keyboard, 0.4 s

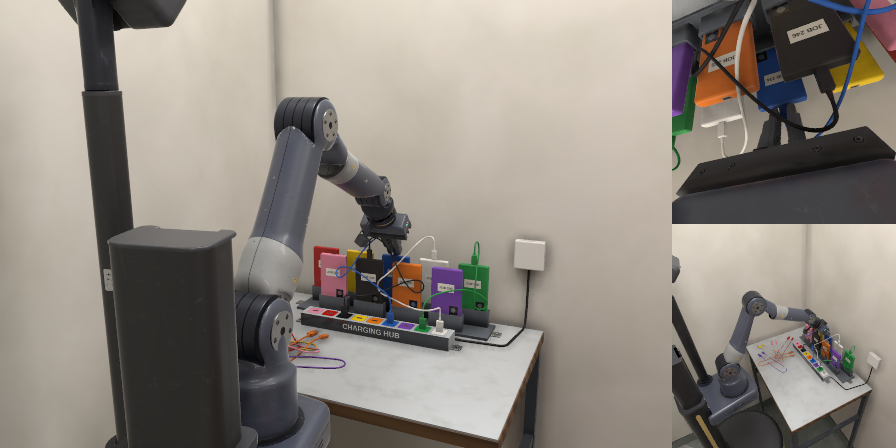R 143 409 1502, 29 77 58, -90 0 44, 12. Base. Camera 590, 0 22 97, 100 1 0

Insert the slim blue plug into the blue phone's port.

> d1 r1 z10
